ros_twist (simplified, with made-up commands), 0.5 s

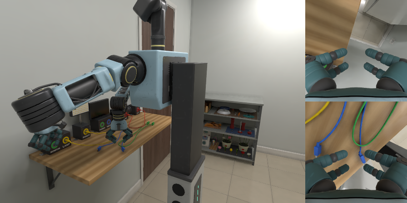R 255 48 39, 1 -1 -100, -77 -63 0, 31, tips 19 -24 109, 19 24 109, -19 24 109, -19 -24 109. L 383 348 101, -1 0 -100, -36 93 1, 34, tips 19 25 109, 19 -25 110, -19 -25 110, -19 25 110. Base. Camera -348 733 472, 49 -84 -22, -86 -51 0

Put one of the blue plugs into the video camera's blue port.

right_twist: {linear: {x: -0.018, y: -0.005, z: -0.022}, angular: {x: -0.28, y: -0.32, z: 0.53}}
right_gripper: {position: 0.026}
right_thumb: {thumb_x: 0.000, thumb_y: -0.002, thumb_z: 0.005}
right_index: {index_x: 0.000, index_y: 0.009, index_z: 0.007}
right_middle: {middle_x: 0.000, middle_y: 0.007, middle_z: 0.006}
right_ring: {ring_x: 0.000, ring_y: -0.007, ring_z: 0.006}
left_twist: {linear: {x: 0.000, y: 0.000, z: 0.000}, angular: {x: 0.00, y: 0.00, z: 0.00}}
left_gripper: {position: 0.034}
left_thumb: {thumb_x: 0.000, thumb_y: 0.000, thumb_z: 0.000}
left_index: {index_x: 0.000, index_y: 0.000, index_z: 0.000}
left_middle: {middle_x: 0.000, middle_y: 0.000, middle_z: 0.000}
left_ring: {ring_x: 0.000, ring_y: 0.000, ring_z: 0.000}
cmd_vel: {linear: {x: 0.000, y: 0.000}, angular: {z: 0.000}}
